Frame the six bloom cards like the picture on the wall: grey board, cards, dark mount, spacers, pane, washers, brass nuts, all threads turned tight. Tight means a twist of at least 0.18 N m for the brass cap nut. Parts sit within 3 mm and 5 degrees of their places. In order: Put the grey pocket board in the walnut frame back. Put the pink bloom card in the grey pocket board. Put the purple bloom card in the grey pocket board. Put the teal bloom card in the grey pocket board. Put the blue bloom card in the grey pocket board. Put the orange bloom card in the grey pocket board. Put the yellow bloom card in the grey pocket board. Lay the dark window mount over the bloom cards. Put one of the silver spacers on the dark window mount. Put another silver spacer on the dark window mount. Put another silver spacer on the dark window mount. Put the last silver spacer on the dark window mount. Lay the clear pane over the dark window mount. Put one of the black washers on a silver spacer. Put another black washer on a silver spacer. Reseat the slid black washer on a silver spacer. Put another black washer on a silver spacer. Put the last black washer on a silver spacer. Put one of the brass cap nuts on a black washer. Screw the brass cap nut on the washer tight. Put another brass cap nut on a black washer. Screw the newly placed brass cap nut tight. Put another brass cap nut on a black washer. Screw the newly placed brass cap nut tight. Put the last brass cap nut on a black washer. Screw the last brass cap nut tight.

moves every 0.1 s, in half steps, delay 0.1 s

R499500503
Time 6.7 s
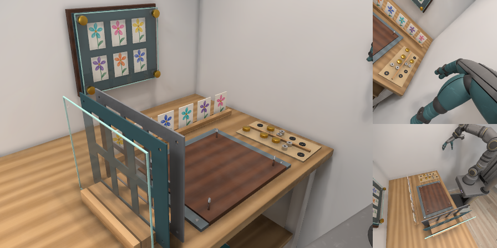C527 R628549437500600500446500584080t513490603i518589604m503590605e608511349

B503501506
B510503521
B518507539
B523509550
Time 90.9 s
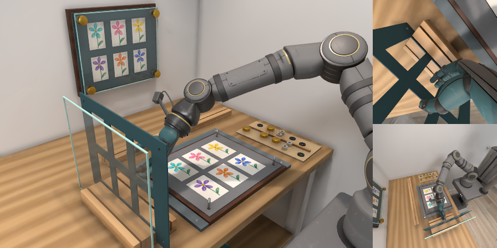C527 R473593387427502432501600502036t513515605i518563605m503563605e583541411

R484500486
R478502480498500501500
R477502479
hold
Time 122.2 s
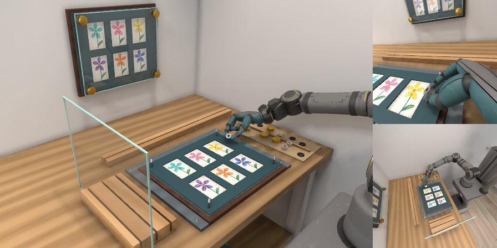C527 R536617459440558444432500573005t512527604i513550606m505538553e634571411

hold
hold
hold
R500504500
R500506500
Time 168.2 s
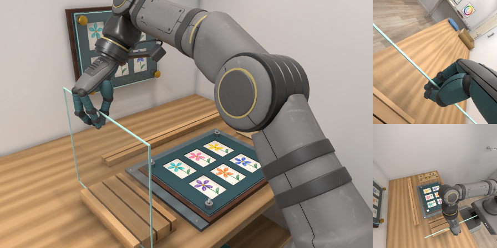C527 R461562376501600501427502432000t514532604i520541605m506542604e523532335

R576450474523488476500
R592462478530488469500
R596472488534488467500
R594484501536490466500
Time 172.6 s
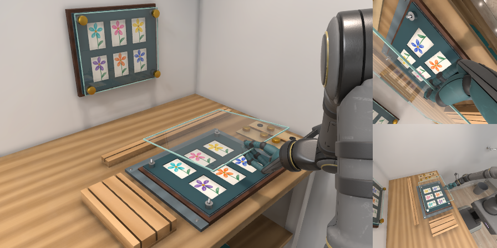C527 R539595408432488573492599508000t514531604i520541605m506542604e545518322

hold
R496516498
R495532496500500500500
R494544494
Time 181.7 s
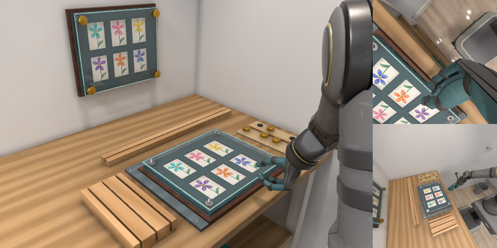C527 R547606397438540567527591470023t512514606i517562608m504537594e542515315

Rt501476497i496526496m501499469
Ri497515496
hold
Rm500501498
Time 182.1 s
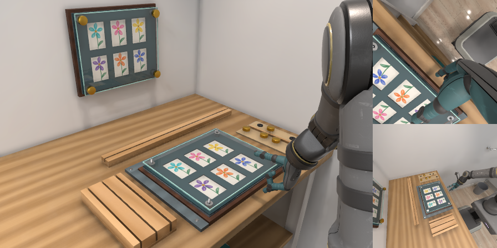C527 R547606397438541567527591470058t513491604i513588604m505536563e542515315

Rm500501499
R503496512504508502500t500507500i500496501
R511484538511530510500t500511497i500490499
R520474563520550518500t500515491i500489496
R530466575525564522500t500513487i500488488
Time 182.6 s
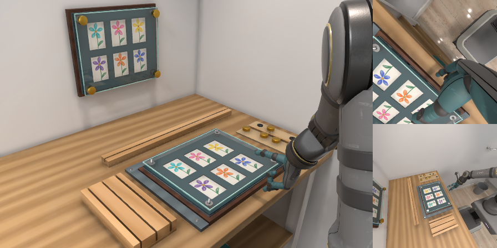C527 R548604400442537573522593471047t513499602i513581605m505537562e542515315

R539462575526570524500t500511490i500489488
R546460568525574525500t500511494i500490491
R551462560524574527500t501510498i501490497
R555464551521572527500t500504499i500499499
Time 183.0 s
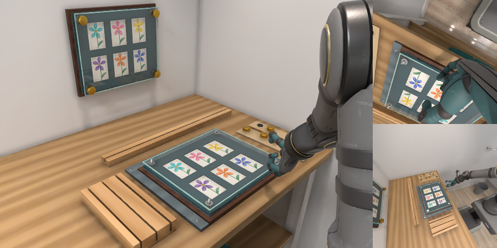C527 R555597413471519594500598481025t513514591i513566592m505537562e542515316

R558470541518572529500t501508498i501495498m500500498
R558474533515570528500t499499500i500496500m500500501
R557480524514568531500t500499500m500500501
R553486514513568532500t500498501i500500501m500500501
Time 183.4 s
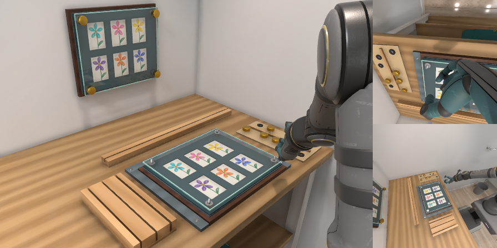C527 R564593419504508600481598493016t514520590i514561590m505537561e542515317

R553492505509568534500t501508498i502491497m500500498
R547500499509568537500t500501500i500499500m500500499
R541508494506568541500m500500501
R532514487505568542500i499504502m500500501
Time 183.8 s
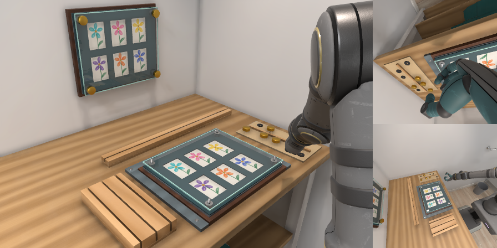C527 R574591421540506592463592510011t514522590i515556590m505537561e541516318

R522520482502566546500
R511526477500566549500i500501500
R501530476499564552500
R489532474498560553500
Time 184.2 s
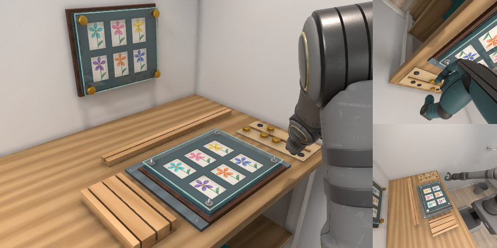C527 R580595417570521568447579530016t514519590i514559592m505537562e539517319

R477534474495558557500
R464534475494556558500
R456532478493554561500
R446530481494550563500
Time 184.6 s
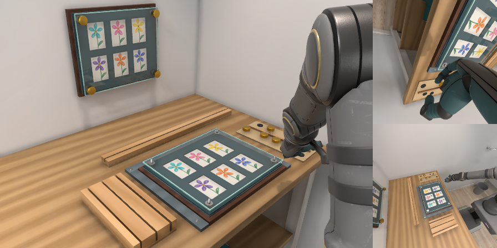C527 R577602412578547542437561548016t514519590i514560591m505537562e542516320

R438528484493548565500
R433522487493544565500
R429518492492542566500
R427514496492538566500
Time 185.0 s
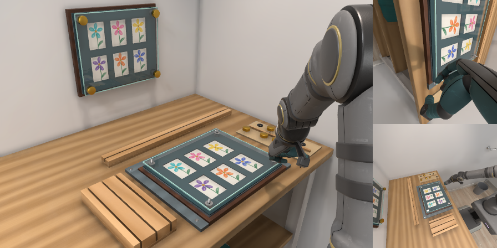C527 R567607408564574520434540564016t514519590i514560591m505537562e546517320

R426508499493536565500
R426504501493534565500
R428498505496532566500
R430496508496530566500
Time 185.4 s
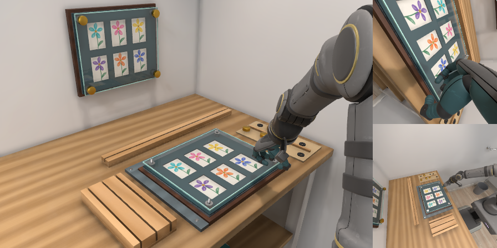C527 R554609407536593506438520576016t514519590i514560591m505537562e550517321

R435494509496526561500
R449494508497520549500
R466494507498514534500
R482496504
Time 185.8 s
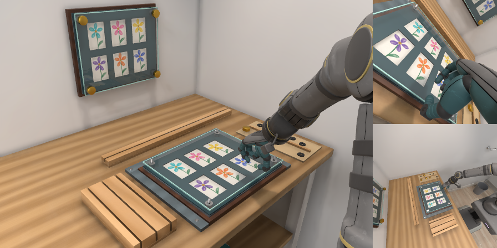C527 R544609408508600501445504583016t514519590i514560591m505537562e553518322

hold
hold
hold
R500500500
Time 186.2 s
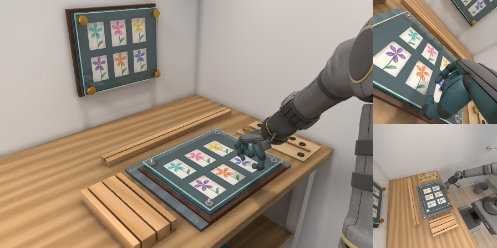C527 R541608408500600500448500585016t514519590i514560591m505537562e554518322

B501496500
B502487500
B503475500
B505464500
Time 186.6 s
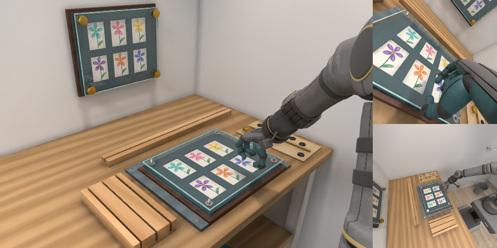C527 R544608412500600500447500585016t514519590i514560591m505537562e558518327

B507455500
B508448500
B509441500
B509436500
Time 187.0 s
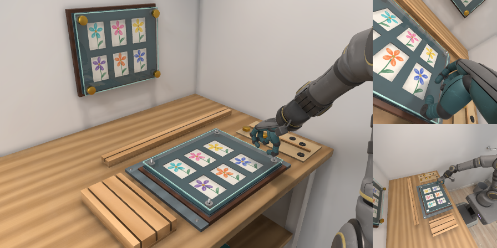C527 R556608427500600500447500585016t514519590i514560591m505537562e567518339

B510434500
B510434500
B510435501
B509438501
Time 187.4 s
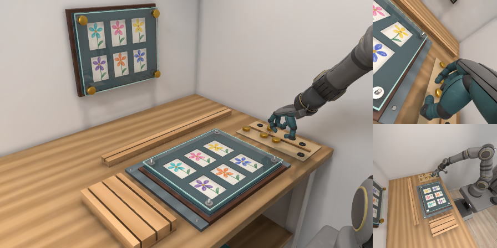C527 R574608450500600500447500585016t514519590i514560591m505537562e585518361

B508443500
B507450500
B506459500
B505469500
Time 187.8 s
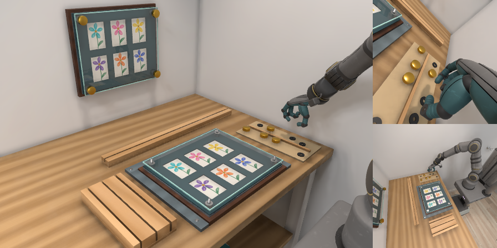C527 R590608470500600500447500585016t514519590i514560591m505537562e603518384

B503479500
B501490500
hold
hold
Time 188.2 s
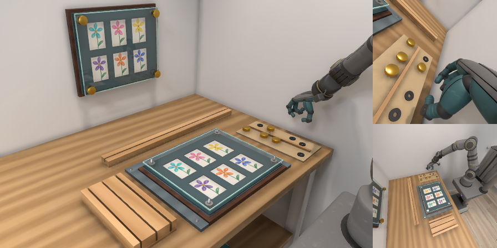C527 R593608474500600500447500585016t514519590i514560591m505537562e606518388

hold
hold
R494542499
R491578496
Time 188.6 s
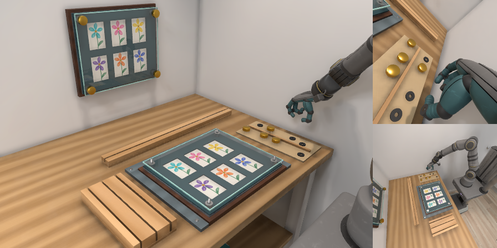C527 R593609474500600500447500585016t514519590i514560591m505537562e607519388

R491586496
R495566496
R498536497
R499516498
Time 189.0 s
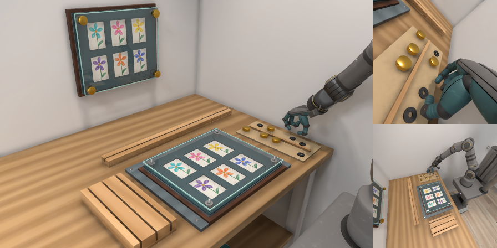C527 R592621473500600500447500585016t514519590i514560591m505537562e610522394

hold
hold
hold
R499508503
R499516503
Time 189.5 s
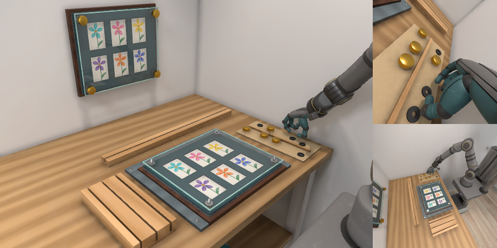C527 R592622473500600500447500585016t514519590i514560591m505537562e611523394

R499524503
R498526501
R498520501
hold
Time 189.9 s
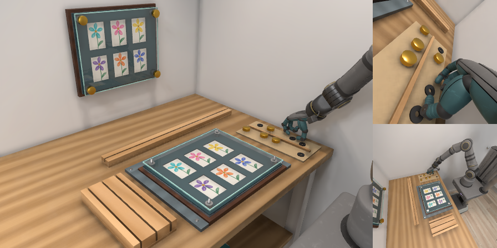C527 R592626473500600500447500585016t514519590i514560591m505537562e613525396

hold
R500502500
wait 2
R500502500500502500500t501505500i501496501
hold
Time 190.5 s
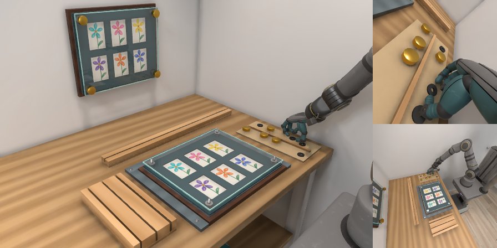C527 R592626473500600500447500585016t514519590i514559591m505537562e613525397

R500502500500500500500i500496500
Ri500495500
Rt500502500
Ri500496501
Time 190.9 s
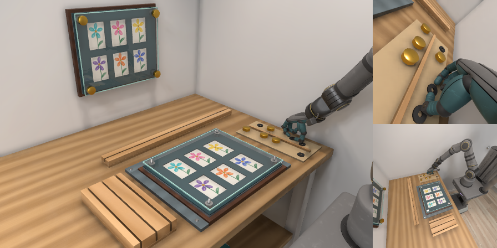C527 R592626473500600500448500585009t515524590i515554591m505536562e613525396

hold
Rt500500499i500499499
Rt500502498i500497498m500500497
hold
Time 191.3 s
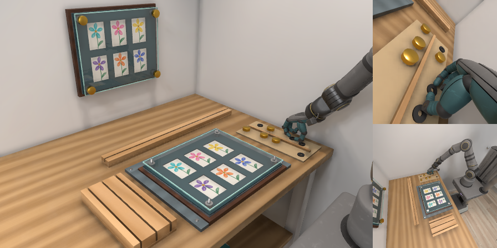C527 R592626473500600500448500585008t514524591i515553591m505536562e613525396

Rt500504499i500497499
Rm500500497
hold
Rm500500497
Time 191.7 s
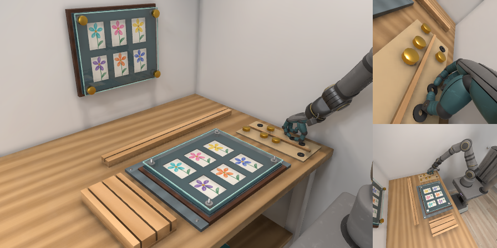C527 R592626473500600500448500585007t514524590i515553591m505537558e613525397

R500492500
R497482502m500500498
R479462501500498500500
R456446501500496500500
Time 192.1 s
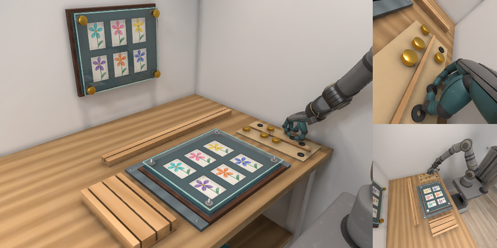C527 R592625473500600500448500585007t514525590i515552591m505537556e613525396

R414442501500492500500t501503499i501496499m500501499
R376446501499490498500
R349456499499486498500
R337464495499484498500
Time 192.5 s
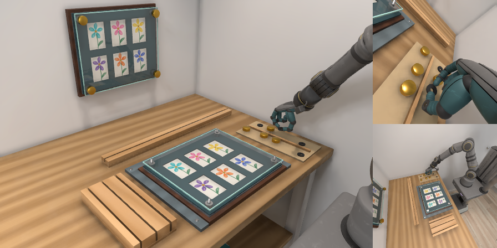C527 R578616473500600500444500583008t515524591i515552591m505537555e605521393

R334474490500484500500
R333482488500484500500
R332488486501486502500
R335492487501486502500
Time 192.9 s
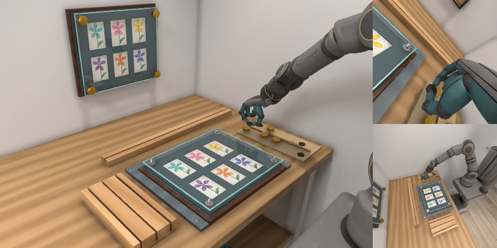C527 R548612472501600500436501577008t515524591i515552591m505537554e590521393

R362504489501490502500
R396514491501492502500
R440516495
hold
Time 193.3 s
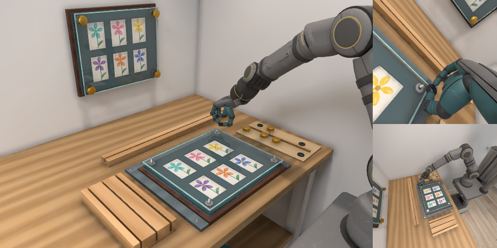C527 R529613470500600500432500573008t515524591i515552591m505537554e580525394

hold
R498500501
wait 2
R501506502
R501512502498500501500
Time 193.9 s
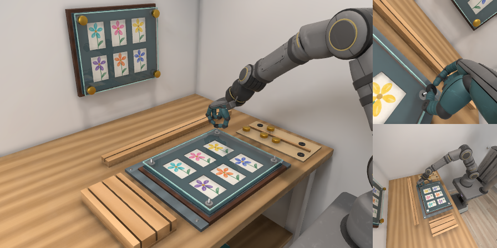C527 R527613470500600500432500573008t515524591i515552591m505537554e580525395

R501518502
R501518502
R503518501
R502520499
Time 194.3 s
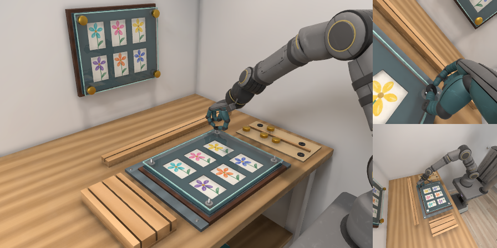C527 R527616470499600500432500573008t515524590i515552591m505537554e580526396

hold
hold
Rt500502500i500498500
Rt499500501i499500501m500499508
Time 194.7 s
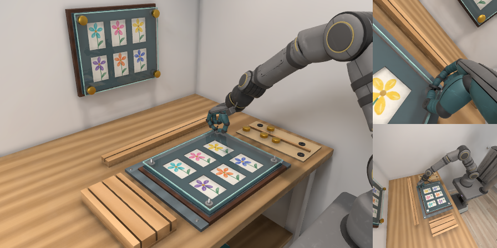C527 R528618470500600500432500573003t515527589i516549590m505537554e580527397

Rt499503501i500497501
Rt499504501i500496501
hold
Rt500500499i500500499
